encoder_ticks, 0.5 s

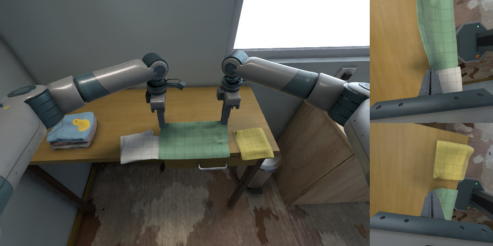R joints 74 34 -81 89 80 -93 -36, 640 -197 911, -8 -1 -100, -100 0 8, 2. L joints 74 20 -82 84 79 -93 -27, 636 66 912, -8 0 -100, -100 0 8, 2. Torso joints 767. Base. Head -3 49. Camera 136 -4 1489, 65 -3 -76, -5 -100 0
2886,2429,1130,3056,2955,995,1639,2,2893,2270,1120,3002,2946,987,1741,2,767,0,0,2048,2015,2603

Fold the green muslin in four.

2896,2457,1140,3131,2925,1005,1683,5,2907,2292,1123,3081,2914,987,1797,5,767,0,0,2048,2015,2603
